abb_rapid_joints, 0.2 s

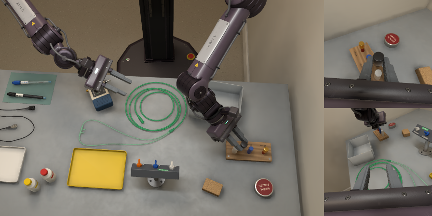R joints 47 70 -59 113 -31 19 -108, 505 -110 975, 31 85 -42, 89 -41 -17, 34. L joints 97 9 -132 62 -72 -26 19, 689 263 897, 50 62 -60, 78 -63 0, 21. Torso joints 702. Camera 1042 14 1950, -42 0 -91, 3 100 -2
T_ROB_R: MoveAbsJ [47.4,70.1,-59.1,113.3,-30.7,19.4,-108.4], vmax, fine, tool0;
T_ROB_R: g_MoveTo 34.2;
T_ROB_L: MoveAbsJ [97.4,8.6,-132.1,61.6,-72.4,-25.6,19.3], vmax, fine, tool0;
T_ROB_L: g_MoveTo 21.1;
Set_torso [701.5];

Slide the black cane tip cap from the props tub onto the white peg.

T_ROB_L: MoveAbsJ [93.9,8.1,-129.8,58.2,-72.7,-29.9,17.5], vmax, fine, tool0;
T_ROB_L: g_MoveTo 0.3;
